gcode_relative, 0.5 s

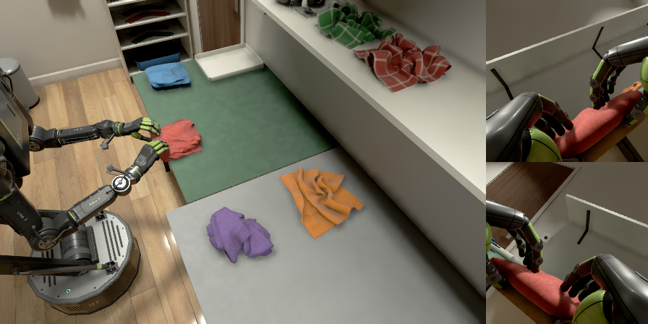R 520 -47 817, 75 43 -50, 44 25 86, 36, tips 15 22 125, 21 72 126, 4 72 126, -13 73 122, -28 74 109. L 520 41 815, 74 -45 -50, -44 25 -87, 36, tips 15 -22 124, 21 -72 125, 4 -73 125, -12 -73 121, -28 -75 109. Base. Camera 438 -1016 1803, 28 59 -76, 90 -43 0

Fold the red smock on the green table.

T1 G91 G1 X1.7 Y0.4 Z-0.7 A0.0 B0.0 C0.0 S34.4
T1 M100 (thumb) -0.1 2.2 0.0
T1 M100 (index) 0.0 -2.6 0.0
T1 M100 (middle) 0.0 -1.5 0.8
T1 M100 (ring) 0.0 -1.8 0.0
T1 M100 (little) 0.0 -2.4 0.0
T2 G91 G1 X1.0 Y-0.3 Z0.6 A0.0 B0.0 C0.0 S34.4
T2 M100 (thumb) 0.1 -1.3 -0.1
T2 M100 (index) -0.7 2.1 0.0
T2 M100 (middle) 0.0 2.1 0.0
T2 M100 (ring) 0.5 1.5 0.0
T2 M100 (little) -0.5 1.6 0.0
